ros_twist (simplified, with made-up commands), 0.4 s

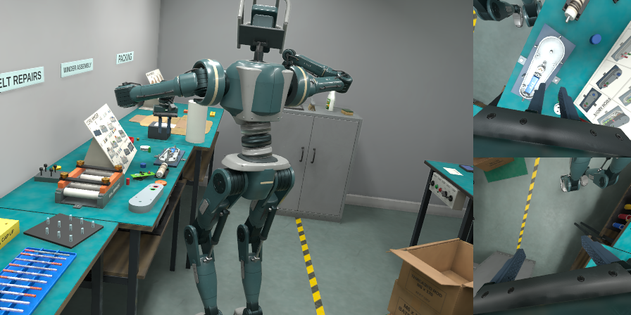R 307 -369 344, 0 0 -100, 0 100 0, 110. L 398 239 144, 0 0 -100, 23 97 0, 27. Base. Camera -1386 938 644, 81 -51 -30, -50 -86 12

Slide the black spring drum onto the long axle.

right_twist: {linear: {x: 0.000, y: 0.000, z: 0.000}, angular: {x: 0.00, y: 0.00, z: 0.00}}
right_gripper: {position: 0.110}
left_twist: {linear: {x: 0.000, y: 0.000, z: 0.000}, angular: {x: 0.00, y: 0.00, z: 0.00}}
left_gripper: {position: 0.027}
cmd_vel: {linear: {x: 0.026, y: -0.068}, angular: {z: 0.431}}
